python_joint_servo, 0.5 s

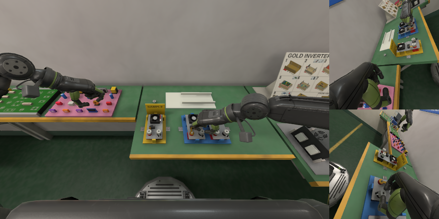R joints 116 68 -129 132 96 -36 -14, 341 -169 50, 0 0 -100, 34 94 0, 7, tips 18 31 107, 18 61 108, 6 45 63, -10 41 56, -21 41 51. L joints 81 79 -69 110 108 -68 -26, 420 303 149, 0 0 -100, -57 82 0, 15, tips 17 -26 106, 17 -68 108, 6 -44 74, -10 -40 66, -21 -39 60. Torso joints 334. Base. Head 0 50. Camera 98 0 494, 64 0 -77, 0 -100 0
right.servo_j([2.021, 1.181, -2.258, 2.300, 1.671, -0.630, -0.251])
right.gripper.move(0.007)
right.move_thumb(0.018, 0.031, 0.107)
right.move_index(0.018, 0.061, 0.108)
right.move_middle(0.006, 0.045, 0.063)
right.move_ring(-0.010, 0.041, 0.056)
right.move_little(-0.021, 0.041, 0.051)
left.servo_j([1.419, 1.385, -1.210, 1.926, 1.889, -1.190, -0.446])
left.gripper.move(0.015)
left.move_thumb(0.017, -0.026, 0.106)
left.move_index(0.017, -0.068, 0.108)
left.move_middle(0.006, -0.044, 0.074)
left.move_ring(-0.010, -0.040, 0.066)
left.move_little(-0.021, -0.039, 0.060)
torso.move(0.334)
base.move(0.000, 0.000, 0.000)
head.move(-0.002, 0.872)

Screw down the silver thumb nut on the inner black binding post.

right.servo_j([1.772, 1.246, -2.001, 2.486, 0.990, -0.844, 0.740])
right.gripper.move(0.000)
right.move_thumb(0.018, 0.036, 0.104)
right.move_index(0.019, 0.054, 0.105)
right.move_middle(0.006, 0.044, 0.064)
right.move_ring(-0.011, 0.043, 0.056)
right.move_little(-0.021, 0.042, 0.051)
left.servo_j([1.415, 1.386, -1.213, 1.927, 1.887, -1.185, -0.448])
left.move_little(-0.021, -0.039, 0.059)
torso.move(0.336)
